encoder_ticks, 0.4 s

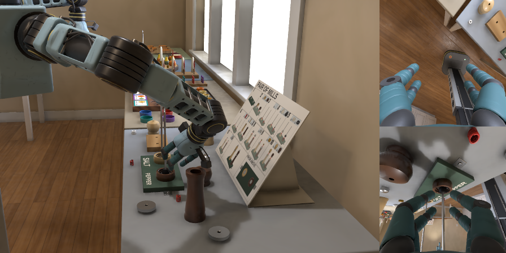R joints 55 85 -86 95 -48 62 -16, 368 -329 90, -4 67 -74, -100 -5 0, 27, tips 18 -22 132, 19 21 131, -19 21 131, -19 -21 131. L joints 132 76 -116 125 -71 98 -32, 360 287 316, -5 -1 -100, 17 -99 0, 87, tips 19 51 131, 19 -52 131, -19 -52 131, -19 52 131. Torso joints 754. Base. Camera -269 -1203 542, 59 75 -31, 79 -62 1
2668,3010,1068,3132,1503,2749,1867,27,18,-22,132,19,21,131,-19,21,131,-19,-21,131,3549,2908,726,3470,1240,3162,1685,87,19,51,131,19,-52,131,-19,-52,131,-19,52,131,754,0,0,2048

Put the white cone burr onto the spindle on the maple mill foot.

2669,3010,1068,3133,1503,2748,1867,27,18,-22,132,19,21,132,-19,21,131,-19,-20,130,3419,2832,668,3409,1247,2994,2010,53,19,33,131,19,-34,131,-19,-34,131,-19,34,131,754,0,0,2048
